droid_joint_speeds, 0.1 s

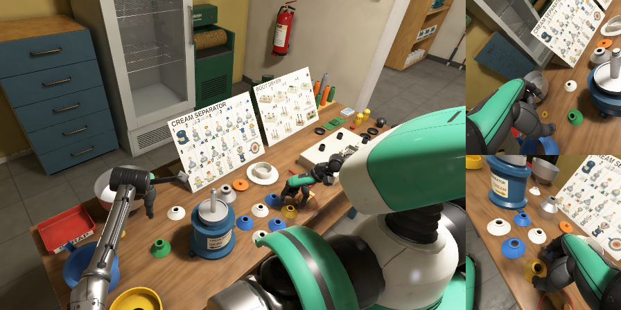R joints 93 55 -111 106 99 -29 -6, 474 -103 782, -20 17 -96, 65 76 0, 29, tips 15 16 124, 15 77 125, 6 44 74, -10 41 66, -21 39 59. L joints 79 102 -64 122 87 -56 15, 459 394 981, 0 0 -100, -99 14 0, 36, tips 15 -11 125, 15 -82 125, 6 -43 74, -10 -40 66, -22 -39 60. Torso joints 218. Camera -80 401 1586, 70 -31 -64, -36 -93 6

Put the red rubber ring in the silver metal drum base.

[0.01, -0.09, -0.19, -0.12, 0.12, 0.19, -0.15, 0.85, 0.000, 0.030, 0.001, 0.000, -0.043, 0.001, 0.000, 0.000, 0.000, 0.000, 0.000, 0.000, 0.000, 0.000, 0.000, 0.03, 0.02, 0.03, 0.02, 0.03, -0.03, -0.01, 0.62, 0.000, 0.000, 0.000, 0.000, 0.000, 0.000, 0.000, 0.000, 0.000, 0.000, 0.000, 0.000, 0.000, 0.000, 0.000, -0.011]
